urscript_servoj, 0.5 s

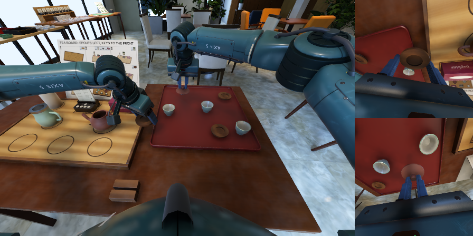R joints 104 5 -102 58 -90 78 -122, 626 -23 895, 34 -3 -94, 8 100 0, 15. L joints 100 44 -96 115 -97 72 -138, 467 116 853, 30 -18 -94, 51 86 0, 70. Torso joints 245. Base. Head 0 43. Camera 113 0 1178, 73 0 -68, 0 -100 0
servoj([1.8148, 0.0934, -1.7728, 1.0129, -1.5630, 1.3628, -2.1359]) # right
rq_move(221) # right
servoj([1.7465, 0.7630, -1.6840, 2.0014, -1.6892, 1.2557, -2.4018]) # left
rq_move(92) # left
set_torso([0.245])
set_base([0.000, 0.000, 0.0000])
set_head([0.0015, 0.7488])

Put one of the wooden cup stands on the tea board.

servoj([1.8157, 0.0940, -1.7731, 1.0149, -1.5634, 1.3630, -2.1344]) # right
rq_move(233) # right
servoj([1.7469, 0.7632, -1.6836, 2.0022, -1.6892, 1.2557, -2.4013]) # left
rq_move(115) # left
set_base([-0.019, 0.004, 0.2453])
set_head([-0.0013, 0.7467])
